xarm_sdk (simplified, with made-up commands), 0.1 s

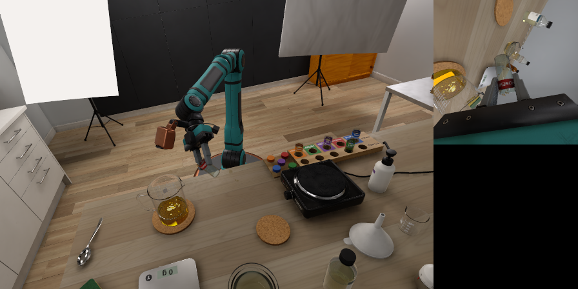R 586 -255 1108, 86 -3 -51, 42 62 67, 31. Base. Camera 1166 -327 1603, -79 17 -59, 28 95 -12
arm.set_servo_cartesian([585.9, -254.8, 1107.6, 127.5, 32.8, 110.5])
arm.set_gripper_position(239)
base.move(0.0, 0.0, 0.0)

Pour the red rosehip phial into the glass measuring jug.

arm.set_servo_cartesian([576.1, -187.2, 1102.2, 134.9, 40.4, 121.4])
arm.set_gripper_position(0)
base.move(0.0, 0.1, 0.0)
